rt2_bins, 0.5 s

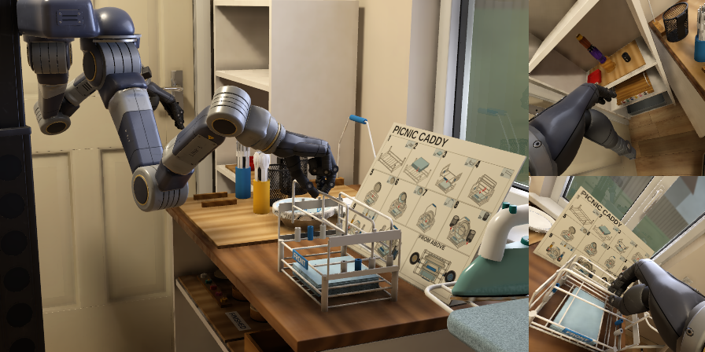R 291 -668 195, 33 -8 -94, 91 -22 34, 0, tips 15 38 124, 24 52 126, 6 54 125, -10 43 56, -22 42 51. L 405 220 177, 0 0 -100, -100 0 0, 96, tips 15 12 123, 21 -106 124, 4 -106 125, -13 -107 122, -28 -104 102. Base. Camera -526 -1711 530, 54 81 -23, 83 -55 0

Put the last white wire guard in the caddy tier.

0 130 128 120 132 123 115 255 128 128 128 128 128 128 128 128 128 128 128 128 128 128 128 128 128 128 128 128 128 0 128 128 128 128 128 128 128 128 128 128 128 128 128 128 128 128 128 128
